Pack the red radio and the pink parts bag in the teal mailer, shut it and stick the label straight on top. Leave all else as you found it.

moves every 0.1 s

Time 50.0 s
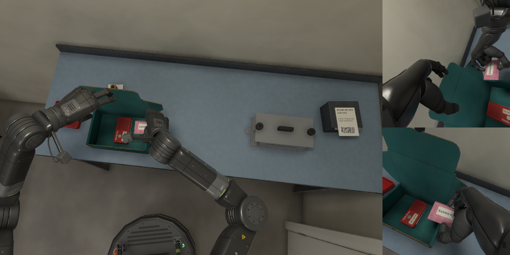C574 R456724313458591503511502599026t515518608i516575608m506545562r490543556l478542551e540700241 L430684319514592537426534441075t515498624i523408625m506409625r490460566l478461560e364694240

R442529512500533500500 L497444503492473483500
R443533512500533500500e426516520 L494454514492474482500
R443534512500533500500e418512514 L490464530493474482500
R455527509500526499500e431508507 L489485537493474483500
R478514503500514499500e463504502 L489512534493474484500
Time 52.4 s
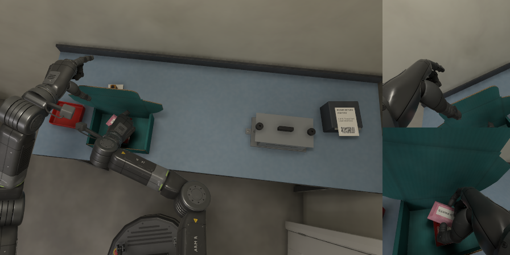C574 R430740320465591524559502581026t516518608i516574608m506545562r490543556l478542551e500707250 L426674336530589533490538408072t515512623i516395624m506457579r490460566l478461560e373686244

Lm500500495
hold
Lt500499500i500504501
R500508498 Lt500494502i500513502
R501522498 L501498499t500488501i500517501
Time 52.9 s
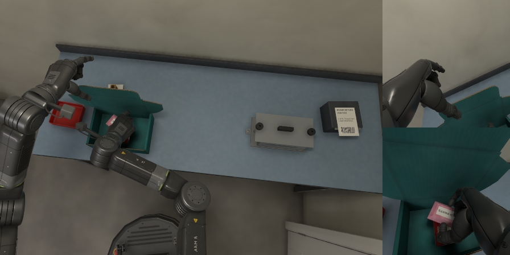C574 R430741320465591524559502581026t516518608i516574608m506545562r490543556l478542551e500708250 L426673336530589533490538408068t515511623i515400625m506457574r490460566l478461560e373686244

R501530498t502509497i501493498 Lt500485501i500514501
R501528498 Li500512500
R500522498 L500498498t500490500i500513500
R500515498t500507498i501493498 L500498498t500488500i500511500
R500507499t499503499i500497499 Lt500488500i500512500
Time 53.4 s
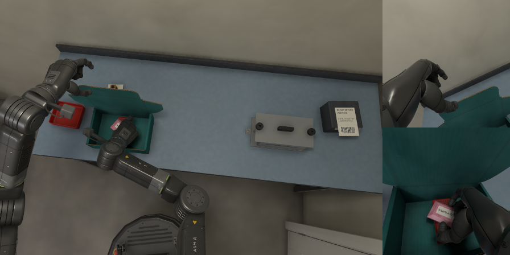C574 R430754320465591524559502581026t518519607i516575608m506545562r490543556l478542551e500714247 L426673336530589533490537408037t515491625i515423625m506457574r490460566l478461560e373685244

R501500499t500499500i500500499 Lt500490500i500510500
R502496498t499499500i500501500 Lt500491500i500505500
R502495498t500498501i500502500 Lt500491500i500504500
R502494498t500497501i500503500e503495502 Lt500500499i500503499
R502494498t499494505i499506505m500499503r500499502l500499502 Lt500496499i500508498m500500499r500500499l501500499
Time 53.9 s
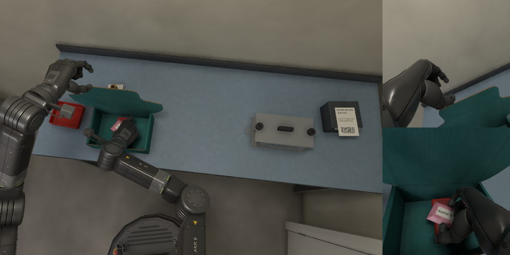C574 R430753319465591524559502581029t517516608i516577608m506545562r490543556l478542551e501714247 L426673336530589533490538408018t515478625i516432625m506457574r490460566l478461560e373685244

R502494498t499492509i499508510m500499506r500497504 Lt500497500i499500500m500500501r500499500l501500500
R502495498m500500507r500498506l501498505 Lt500497500i500501500m499500500
R501495498t499497505m500500506r500499504l500499504 Lt501492499i501505499m500500498r500500498l500500498
Rm500500506l500500503 Lt500498500i500498500m500499500r500501500l499500500
Rr500500502l500500502 Lt500497500i500502500r500501500l500500499
